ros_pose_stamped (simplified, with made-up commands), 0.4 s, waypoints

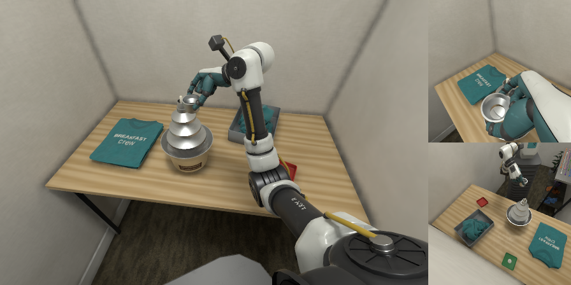R 547 -165 430, 1 64 -77, 100 -2 0, 33, tips 14 14 124, 15 80 126, 6 45 63, -10 43 56, -22 42 51. Base. Head -23 46. Camera 67 -35 750, 64 -27 -72, -39 -92 0
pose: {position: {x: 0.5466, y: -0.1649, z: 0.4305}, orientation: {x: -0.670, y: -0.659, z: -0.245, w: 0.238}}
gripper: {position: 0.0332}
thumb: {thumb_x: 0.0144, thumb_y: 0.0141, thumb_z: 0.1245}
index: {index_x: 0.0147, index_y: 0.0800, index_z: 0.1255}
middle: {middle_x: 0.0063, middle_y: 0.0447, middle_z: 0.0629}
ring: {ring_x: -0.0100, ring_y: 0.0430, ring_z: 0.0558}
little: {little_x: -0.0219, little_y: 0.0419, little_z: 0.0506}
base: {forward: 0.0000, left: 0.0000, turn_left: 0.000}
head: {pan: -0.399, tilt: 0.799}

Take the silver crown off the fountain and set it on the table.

pose: {position: {x: 0.4558, y: -0.1496, z: 0.3023}, orientation: {x: -0.652, y: -0.674, z: -0.239, w: 0.252}}
gripper: {position: 0.0187}
thumb: {thumb_x: 0.0151, thumb_y: 0.0278, thumb_z: 0.1226}
index: {index_x: 0.0159, index_y: 0.0663, index_z: 0.1241}
ring: {ring_x: -0.0101, ring_y: 0.0432, ring_z: 0.0557}
little: {little_x: -0.0215, little_y: 0.0419, little_z: 0.0505}
head: {pan: -0.397, tilt: 0.799}
